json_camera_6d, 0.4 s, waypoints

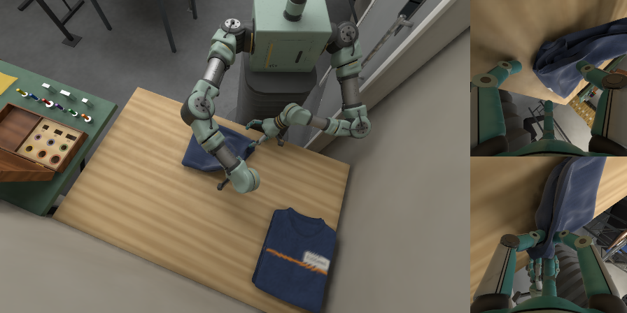R -24 33 942, -25 -20 95, -21 -94 -26, 7, tips 0 -14 145, 8 6 144, -8 6 144. L 92 -94 1063, -67 37 64, -25 70 -67, 96, tips 0 57 147, 49 -28 147, -48 -28 147. Base. Camera 1822, 4 -33 -94
{"right": {"position": [-0.024, 0.033, 0.942], "rotation": [-0.945, 0.260, -0.198, -0.206, -0.945, -0.255], "gripper": 0.007, "thumb": [0.000, -0.014, 0.145], "index": [0.008, 0.006, 0.144], "middle": [-0.008, 0.006, 0.144]}, "left": {"position": [0.092, -0.094, 1.063], "rotation": [0.696, 0.607, 0.384, -0.246, 0.704, -0.666], "gripper": 0.096, "thumb": [0.000, 0.057, 0.147], "index": [0.049, -0.028, 0.147], "middle": [-0.048, -0.028, 0.147]}, "base": [0.000, 0.000, 0.000]}

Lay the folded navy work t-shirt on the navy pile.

{"right": {"position": [-0.024, 0.033, 0.942], "rotation": [-0.945, 0.259, -0.198, -0.206, -0.945, -0.255], "gripper": 0.000, "thumb": [0.000, -0.005, 0.141], "index": [0.000, 0.001, 0.139], "middle": [0.000, 0.000, 0.139]}, "left": {"position": [0.062, -0.096, 1.067], "rotation": [0.662, 0.678, 0.319, -0.345, 0.654, -0.673], "gripper": 0.089, "thumb": [0.000, 0.053, 0.147], "index": [0.045, -0.026, 0.147], "middle": [-0.045, -0.027, 0.147]}, "base": [0.000, 0.000, 0.000]}
